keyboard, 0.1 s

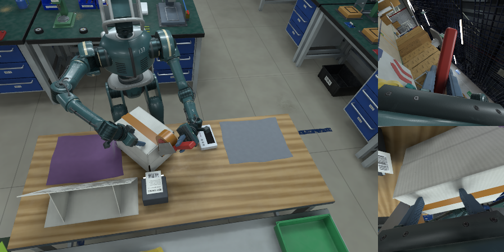R -200 958 661, 41 82 40, -69 0 72, 79. L 9 864 558, -36 -34 -87, -56 -67 49, 22. Base. Camera 1167, 4 79 61, 100 -5 0

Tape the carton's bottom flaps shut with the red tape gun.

L> d1 f1 s1 x22
